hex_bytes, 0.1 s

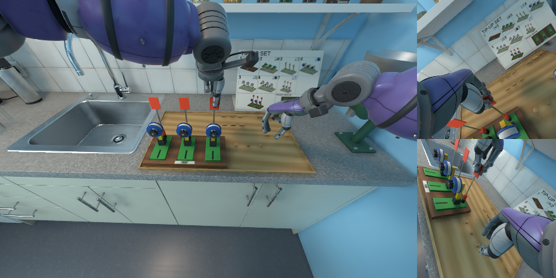R 214 308 354, 0 100 0, -54 0 84, 22, tips 15 28 124, 23 65 125, 6 66 126, -10 40 66. L 22 231 412, 0 100 4, -4 4 -100, 0, tips 15 -41 124, 24 -51 125, 6 -51 125, -10 -43 56. Base. Head 2 44. Camera 426, 0 69 72, 100 0 0

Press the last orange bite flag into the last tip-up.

800800800800800800C48800800800800800800800800800800800800800800800800800800FFF800800800800800800800800800800800800800800800800800
